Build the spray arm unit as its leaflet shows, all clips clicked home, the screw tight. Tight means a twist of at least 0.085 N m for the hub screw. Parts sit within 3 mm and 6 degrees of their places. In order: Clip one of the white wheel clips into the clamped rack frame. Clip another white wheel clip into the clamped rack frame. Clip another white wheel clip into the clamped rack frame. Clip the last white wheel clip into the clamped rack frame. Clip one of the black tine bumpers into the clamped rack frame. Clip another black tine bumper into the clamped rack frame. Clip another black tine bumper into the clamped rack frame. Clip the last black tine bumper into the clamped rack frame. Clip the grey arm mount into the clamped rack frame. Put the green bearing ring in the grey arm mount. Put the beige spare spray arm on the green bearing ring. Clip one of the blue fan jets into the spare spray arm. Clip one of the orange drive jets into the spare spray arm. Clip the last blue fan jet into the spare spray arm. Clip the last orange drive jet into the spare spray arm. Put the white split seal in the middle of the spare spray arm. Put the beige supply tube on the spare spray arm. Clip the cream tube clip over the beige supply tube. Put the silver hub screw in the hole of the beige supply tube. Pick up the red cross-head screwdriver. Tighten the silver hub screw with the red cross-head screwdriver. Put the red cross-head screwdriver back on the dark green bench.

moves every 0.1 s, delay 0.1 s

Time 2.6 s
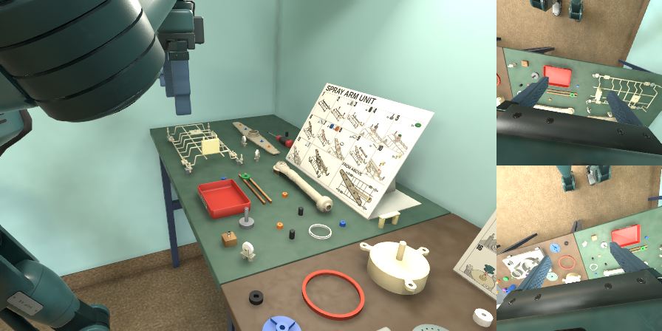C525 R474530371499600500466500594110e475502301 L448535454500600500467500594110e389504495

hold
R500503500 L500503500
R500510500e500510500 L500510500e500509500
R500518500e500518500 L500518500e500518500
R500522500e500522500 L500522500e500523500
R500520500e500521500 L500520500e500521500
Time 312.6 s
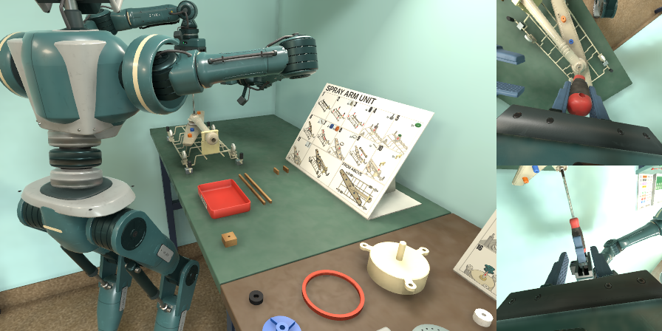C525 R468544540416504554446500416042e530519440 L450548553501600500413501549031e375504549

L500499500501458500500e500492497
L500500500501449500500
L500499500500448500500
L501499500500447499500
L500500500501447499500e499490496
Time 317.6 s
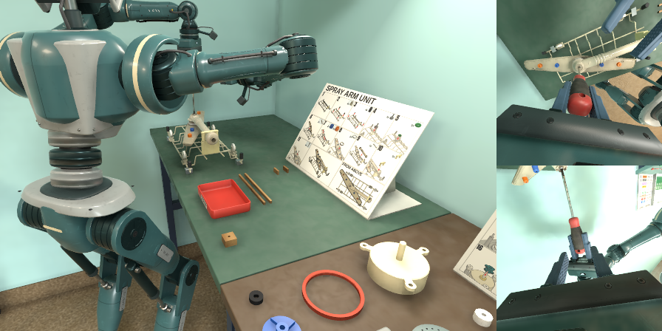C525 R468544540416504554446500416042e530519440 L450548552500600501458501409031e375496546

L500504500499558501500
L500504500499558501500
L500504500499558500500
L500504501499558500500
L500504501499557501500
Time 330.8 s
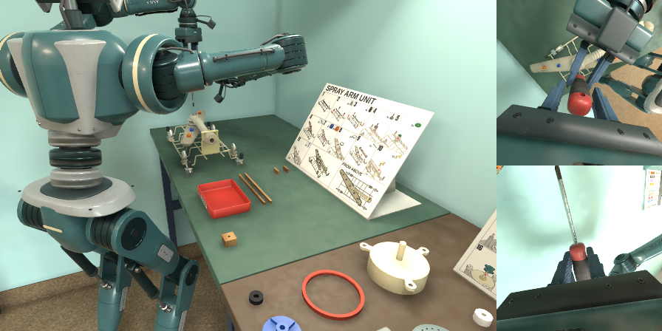C525 R447545553416505554446500416028e527520461 L450539552501600500465500406052e375493544

L500480499
L500468500
L500460500500501500500
L500459498500502500500
R501500500499501501500 L499465497500506500500
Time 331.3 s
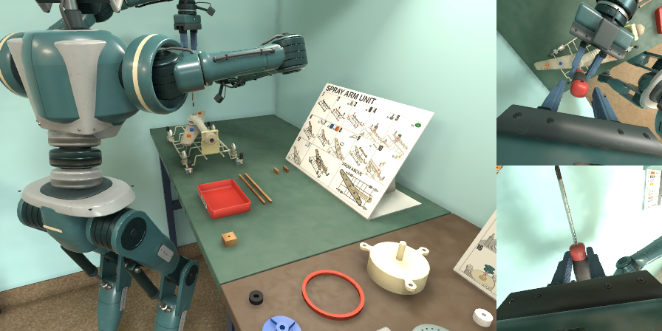C525 R447545553416505554446500416028e527520461 L450527552501600500465500406052e377489541

R503501501498503501500 L497474495500511500500
R508502502496506503500 L495483493500515500500
R512503504494510505500 L493488491500517500500
R516504504492513506500 L493490490500518500500e493493498
R517504504491515507500 L493490490500519501500e493489495
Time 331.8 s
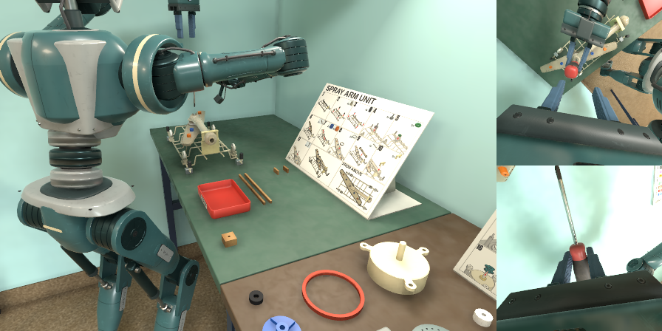C525 R451546554422505563437491423028e529523456 L447513548501600500443501418052e376484537

R518504505491516507500 L493490490500519501500e493489494
R518505505491516507500 L493491490499520500500e493492497
R517505504492514507500 L493493491499518500500e493495498
R514504503493512506500 L494493493500515500500e494493496
R512503502494510505500 L496494493500513500500e495492495
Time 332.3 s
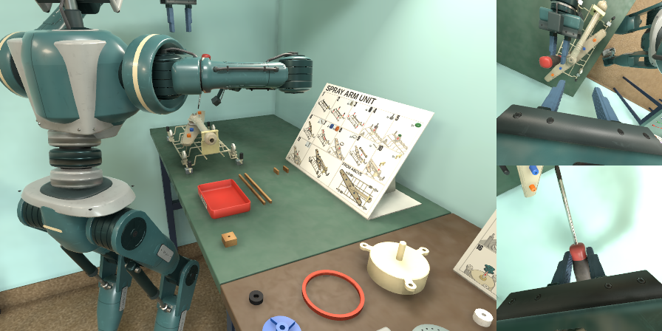C525 R460549557441508580421471445028e530536448 L444509543501600500419500441052e373479535

R513503503494510505500 L496493493500513500500
R516503504493512506500 L494492492499515501500
R518504504492514507500 L493492492499517501500e495493496
R520504503492515507500 L494491491500518500500e493491493
R520505503492516507500 L494490490500519500500e493493495
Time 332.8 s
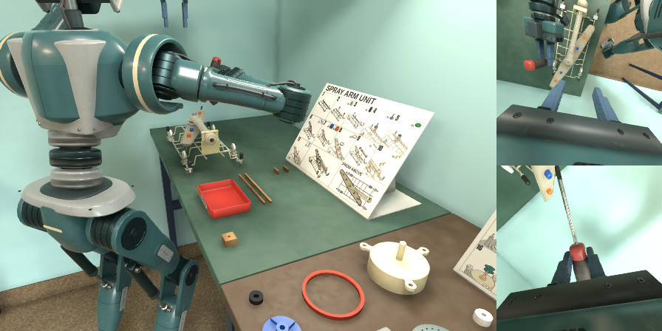C525 R468551558458515590416457468028e528551444 L441505539500600500406500466052e370476532

R519506503491516508500 L493491490500519500500e494494496
R519507503491516508500 L493491490499519500500e493492494
R518509503492515508500 L493491490499519500500e494493495
R518510503492515508500 L493490490500519500500e495494496
R518513502492515508500 L493491491500519500500e494493493
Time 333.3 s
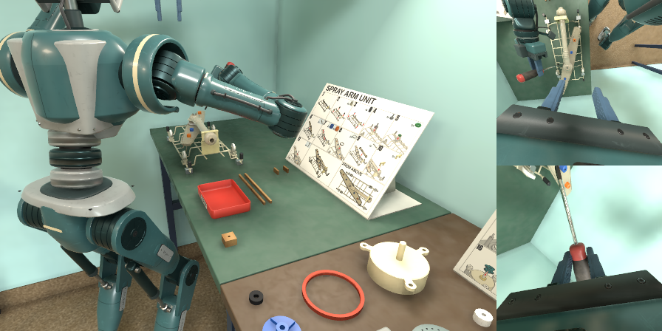C525 R477555559480524595417444496028e526557444 L438500534500600500400500497052e367473530

R518514502492515508500 L493491490500519500500e495493493
R518514501492515508500 L493491490500518501500e496495495
R518513501492515508500 L494492492500516501500e496494495
R518514501492516509500 L496494494499512500500e496494495
R518515501492515509500 L498497496499507500500e497496496
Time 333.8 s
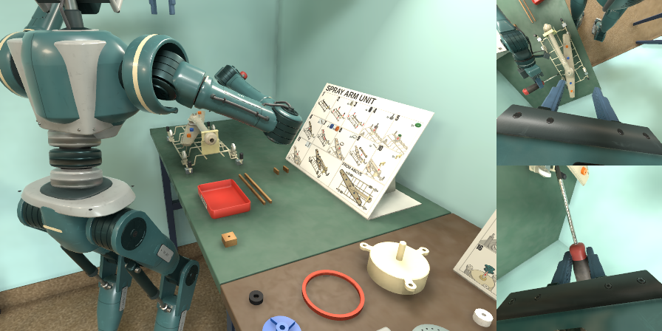C525 R487563560503538592432433530028e523563449 L434495529500600500405500532052e364469527

R518515501492515508500 L499499498500503500500
R518514501492515508500e497502512
R517514500492515509500
R517514500492515509500
R517515500493515509500
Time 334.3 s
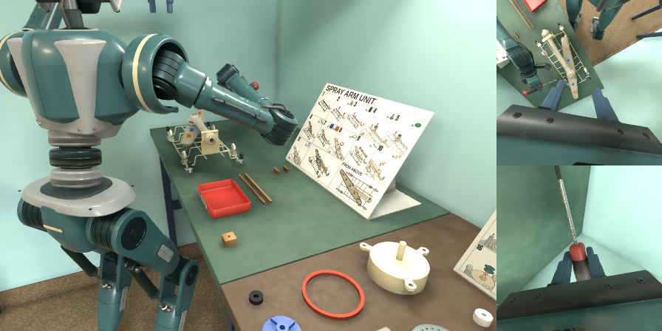C525 R496570560519551584452431553028e521565453 L434495528500600500407500536052e364468526

R517514500493515509500
R516514500493515509500
R516514500493515510500
R516514499493515509500
R517514499493515509500
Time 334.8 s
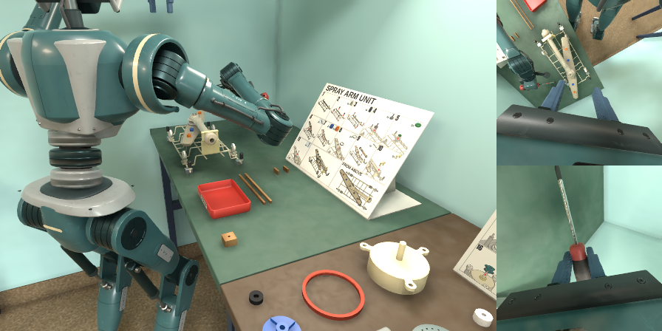C525 R504577560530566569481433572028e518567459 L434495528500600500407500536052e364468526

R516514499493515509500
R515514499493515510500
R515514499493515510500
R515514499493515509500
R515514499493515509500
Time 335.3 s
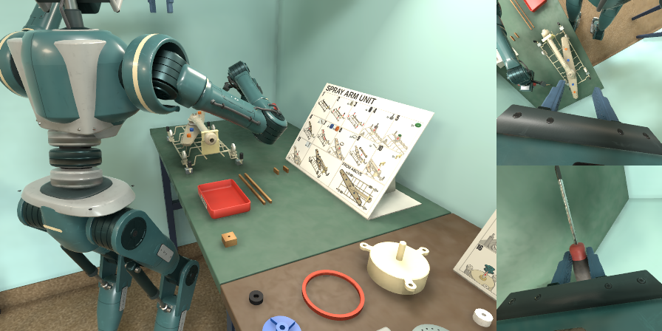C525 R513585560534579550514443581028e516568466 L434495528500600500407500536052e364468526

R512512499494513508500
R507507500497508505500
hold
hold
R506505499498506504500e502495503
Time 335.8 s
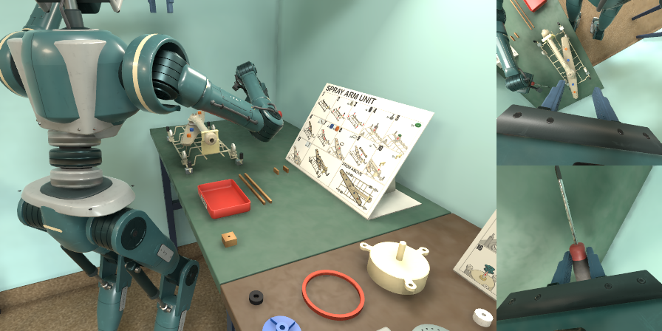C525 R518590560533587538535452581028e514568470 L434495528500600500407500536052e364468526

R512511499495512508500e501492508
R515513499494515510500
R513513500494515510500
R513513500495515510500
R513513499495515510500
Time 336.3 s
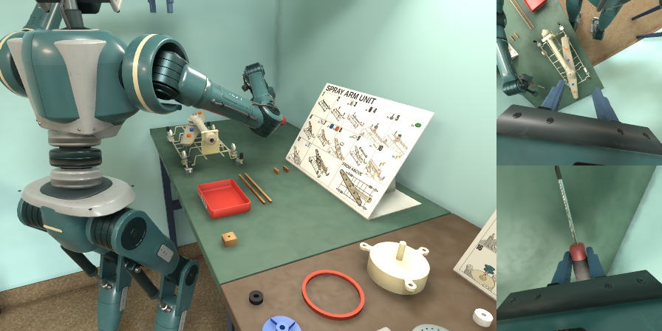C525 R524596559526594523558466574028e512566476 L434495528500600500407500536052e364468526

R514513499495515510500
R513513500495515510500
R512513500494515510500
R512512500494515510500
R512512500495514509500
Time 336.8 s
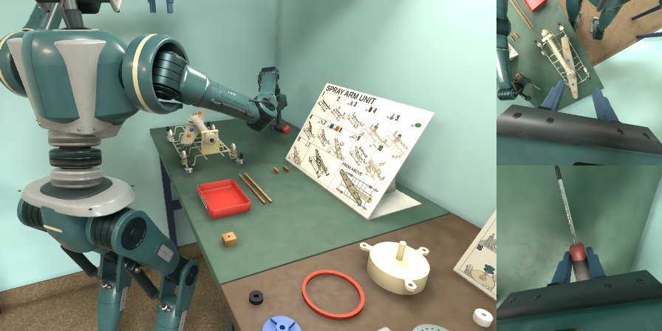C525 R531602559514599509580484558028e509563482 L434495528500600500407500536052e364468526

R511513500496512508500
R508515500497510507500
R505516500498506504500
R502514500499503502500
R501509500
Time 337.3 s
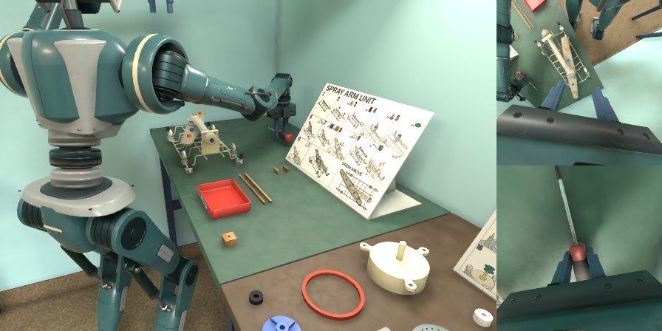C525 R535610559500600500591499542028e506558490 L434495528500600500407500536052e364468526

R500504500
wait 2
R500500500
hold
R500502500
R500504500
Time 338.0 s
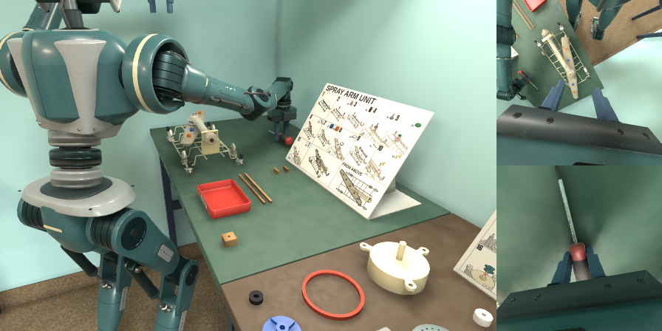C525 R536612559500600500591500541028e505559491 L434495528500600500407500536052e364468526

R500506500
R500506500
R499506500
R500505500
R500500500
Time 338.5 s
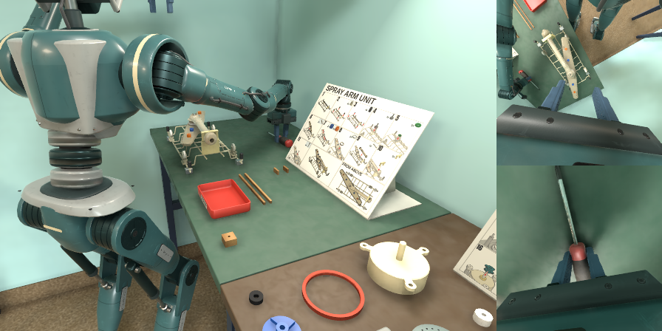C525 R536615559500600500591500541028e504559491 L434495528500600500407500536052e364468526

hold
hold
hold
hold
hold
R500500500500500500514
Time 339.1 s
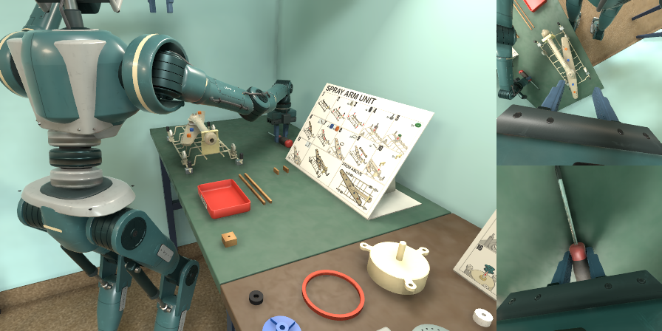C525 R536615559500600500591500541028e505559491 L434495528500600500407500536052e364468526

R500500500500500500513
hold
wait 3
R500499501
R500494500
R500488500
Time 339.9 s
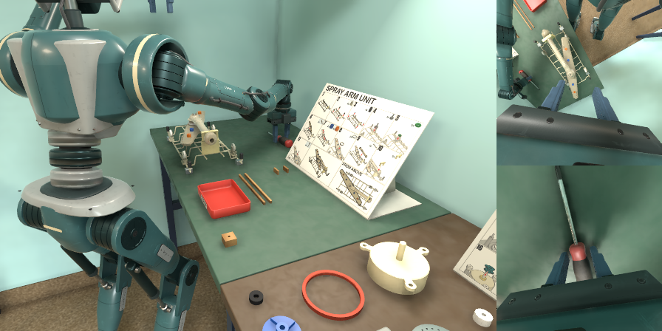C525 R536614559500600500591500541041e505559491 L434495528500600500407500536052e364468526

R500479500
R500469500
R500462500
R501458500
R500460500
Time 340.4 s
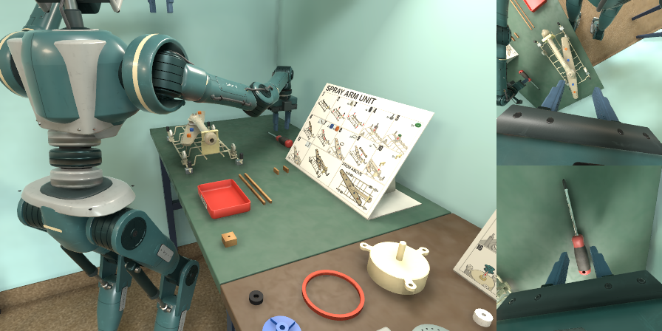C525 R536598559500600500591500541041e508554490 L434495528500600500407500536052e364468526

R500463500
R500472500
R500482500
R500491500
hold
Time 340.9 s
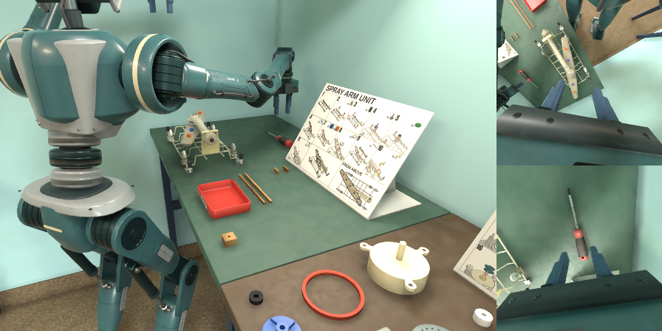C525 R536585559500600500591500541041e509548491 L434495528500600500407500536052e364468526

hold
hold
hold
hold
hold
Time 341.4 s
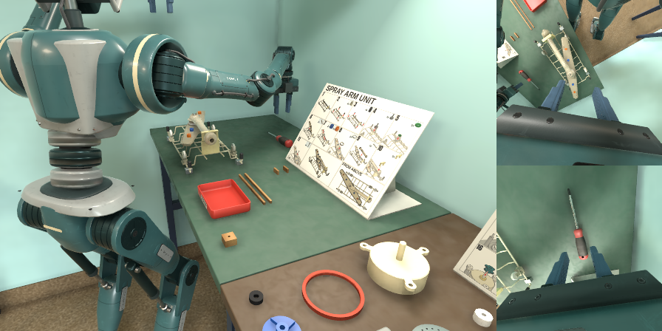C525 R536585559500600500591500541041e509548491 L434495528500600500407500536052e364468526

hold
hold
hold
hold
hold
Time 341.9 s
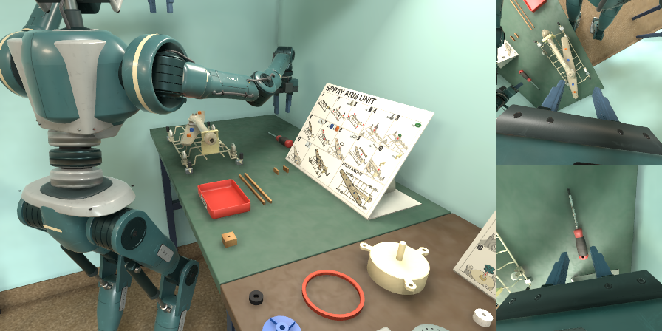C525 R536585559500600500591500541041e509548491 L434495528500600500407500536052e364468526

done
